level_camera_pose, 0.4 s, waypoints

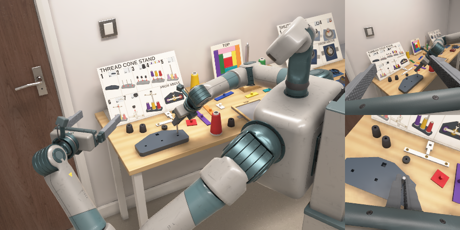R -43 925 1436, -40 77 49, 77 0 63, 7. L -279 625 1025, 32 9 94, 95 -3 -32, 128. Base. Camera 1019, -3 52 85, 100 6 0
R489731609460577549577500563007 L430656506532509594595497468128 B500500500

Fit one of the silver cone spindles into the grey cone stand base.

R489739609460577549577500563000
